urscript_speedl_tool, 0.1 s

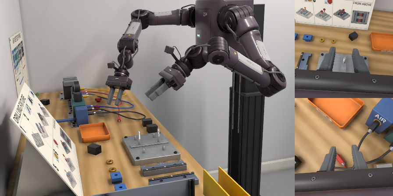R -169 417 1472, -28 82 -50, -87 0 49, 31. L 1 300 1136, -79 58 -22, -27 0 96, 34. Base. Camera 1358, -1 26 96, 100 4 0

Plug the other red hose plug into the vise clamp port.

speedl(in_tool([-0.061, -0.042, 0.040, 0.31, -0.24, -0.47]), a=5) # right
rq_move(182) # right
speedl(in_tool([0.000, 0.000, 0.000, 0.00, 0.00, 0.00]), a=5) # left
rq_move(175) # left
set_base([0.000, 0.000, 0.00])
